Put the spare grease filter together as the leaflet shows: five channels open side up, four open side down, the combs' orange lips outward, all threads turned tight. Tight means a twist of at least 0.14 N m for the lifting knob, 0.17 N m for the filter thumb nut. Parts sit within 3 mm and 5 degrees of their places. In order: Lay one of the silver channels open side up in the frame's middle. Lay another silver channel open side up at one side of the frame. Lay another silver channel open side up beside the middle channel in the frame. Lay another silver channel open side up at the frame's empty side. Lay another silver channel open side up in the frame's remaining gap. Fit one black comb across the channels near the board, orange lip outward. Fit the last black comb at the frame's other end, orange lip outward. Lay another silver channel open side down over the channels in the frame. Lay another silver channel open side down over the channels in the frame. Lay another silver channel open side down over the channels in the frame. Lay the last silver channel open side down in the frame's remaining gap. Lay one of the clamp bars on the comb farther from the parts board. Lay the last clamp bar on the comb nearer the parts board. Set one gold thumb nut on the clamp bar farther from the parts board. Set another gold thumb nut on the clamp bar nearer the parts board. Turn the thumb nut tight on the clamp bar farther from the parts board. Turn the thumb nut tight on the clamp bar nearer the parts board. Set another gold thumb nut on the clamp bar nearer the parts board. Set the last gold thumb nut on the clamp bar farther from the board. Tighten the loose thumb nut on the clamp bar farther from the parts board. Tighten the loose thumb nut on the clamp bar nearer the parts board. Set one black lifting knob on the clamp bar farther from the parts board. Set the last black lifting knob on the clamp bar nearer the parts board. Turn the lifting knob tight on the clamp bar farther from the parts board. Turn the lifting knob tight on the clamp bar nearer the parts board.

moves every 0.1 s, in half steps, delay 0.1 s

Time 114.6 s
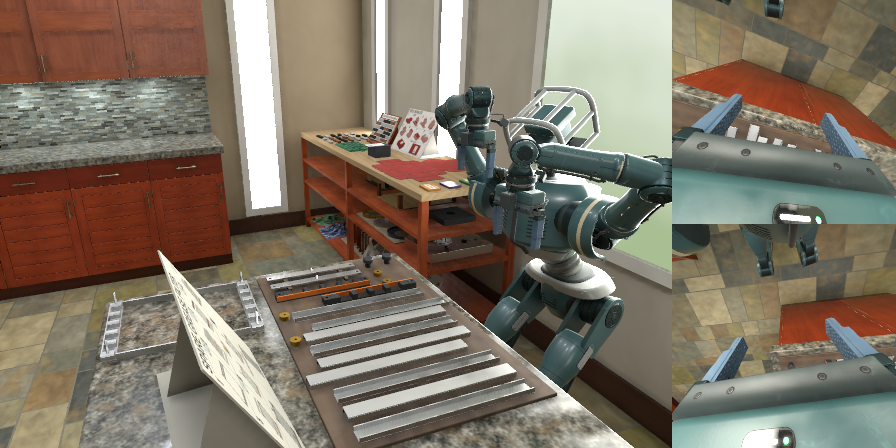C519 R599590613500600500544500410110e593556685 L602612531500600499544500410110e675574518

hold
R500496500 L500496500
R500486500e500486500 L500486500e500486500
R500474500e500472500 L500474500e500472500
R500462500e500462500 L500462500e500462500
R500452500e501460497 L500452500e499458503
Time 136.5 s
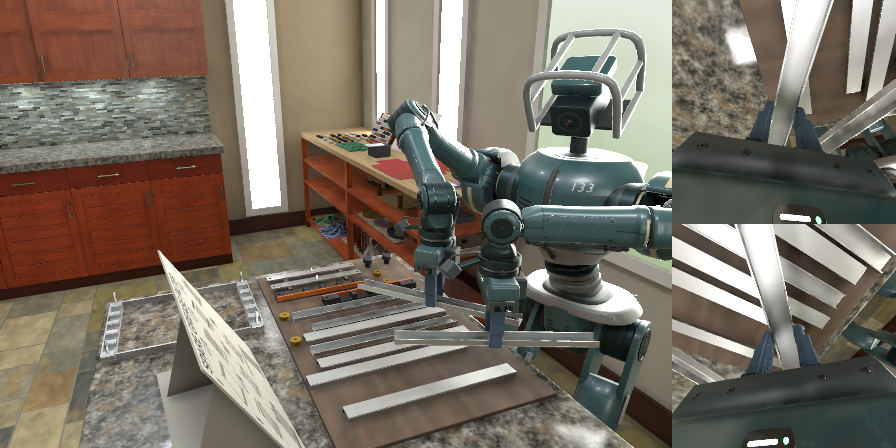C519 R546622481500600499554501584029e541542550 L563622441500600500509500600029e637567425

hold
R501498502
L499500498
hold
B497498497
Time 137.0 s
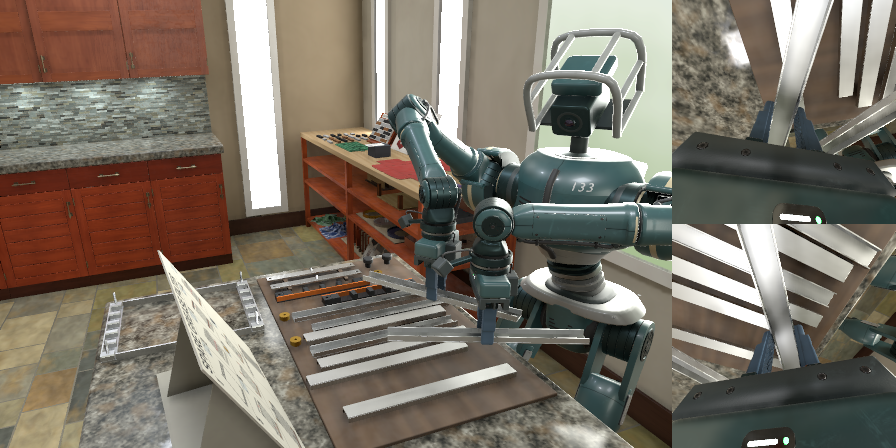C519 R547621483500600499558501581029e541539553 L561622443500600500509500600029e634566427

B490494487
B480489473
B469484459
B460479448
B452475438
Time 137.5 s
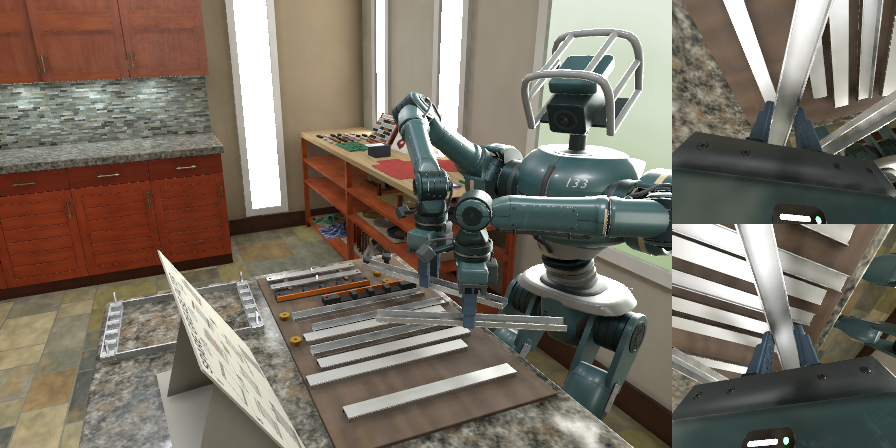C519 R546621502500600499565500576029e545539569 L556623461500600501518499598029e629566436

B447473431
B444472427
B443472425
L502498499501500502500 B443472427
B447474431
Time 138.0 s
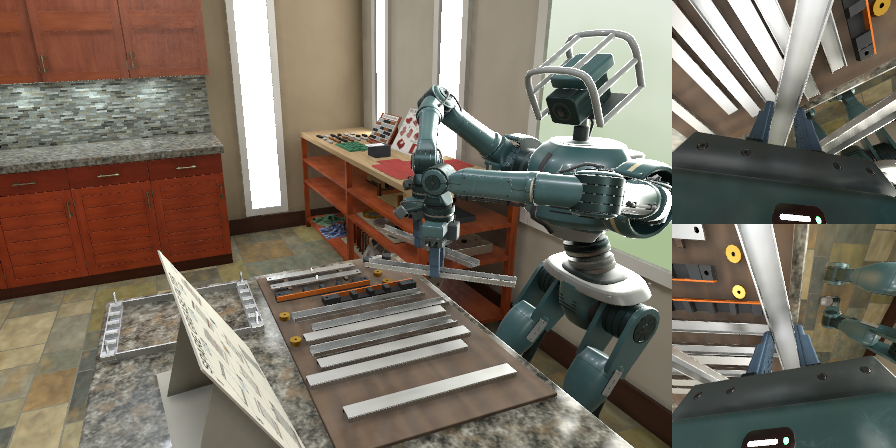C519 R553621559500600499583501556029e569539621 L552622516500600500543500590029e616566471

B453476438
R501500497503500501500 B460480447
B469484459
B480489473
L499502496 B491494487
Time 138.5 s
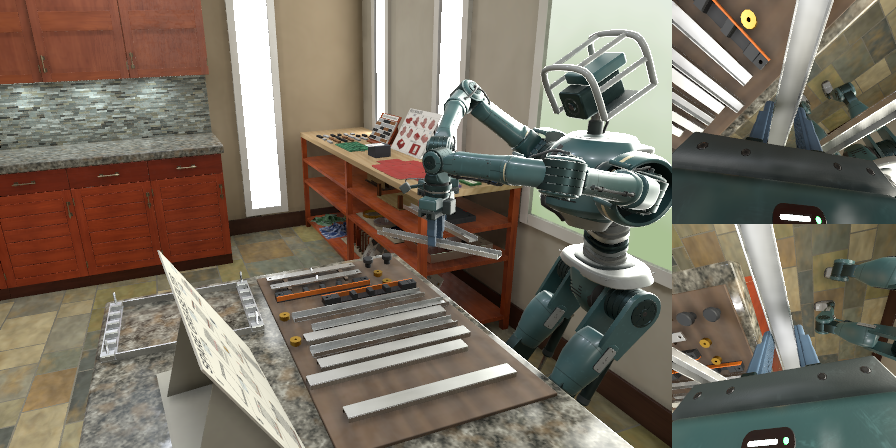C519 R569621599499600500592501538029e600539659 L560622557499600500560500580029e613566503

B501497492
B512494486
B521488473
B530481459
B538475448
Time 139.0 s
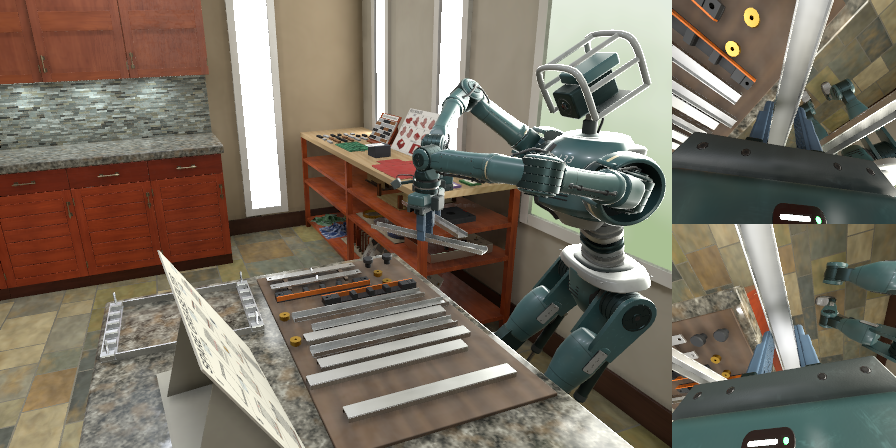C519 R564621610499600500595501532029e601539667 L552622569499600501566500575029e604566511

B545470439
B550467431
B553465426
B554464424
B554463424
